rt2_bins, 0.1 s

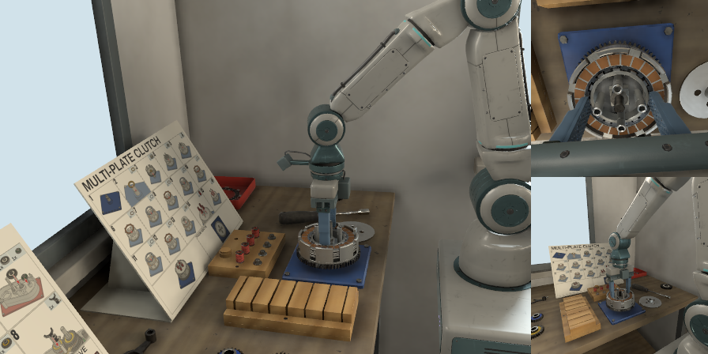R 397 67 902, 0 0 -100, 1 -100 0, 70. Base. Camera 230 1056 1402, 27 -90 -35, -96 -26 -6

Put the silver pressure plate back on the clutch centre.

0 128 128 137 128 128 128 93 128 128 128
